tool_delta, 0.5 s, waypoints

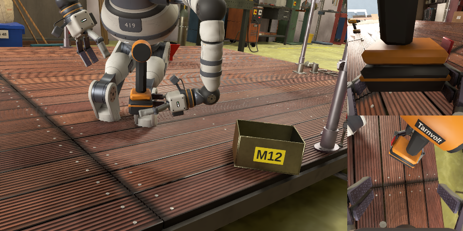R -210 181 1027, 52 86 -3, 51 -33 -80, 120. L -80 329 1052, -96 25 -9, -9 3 100, 111. Camera 502, 3 31 95, 100 -9 0

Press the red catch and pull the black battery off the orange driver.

R540509575513531565500 L503500499500501499490
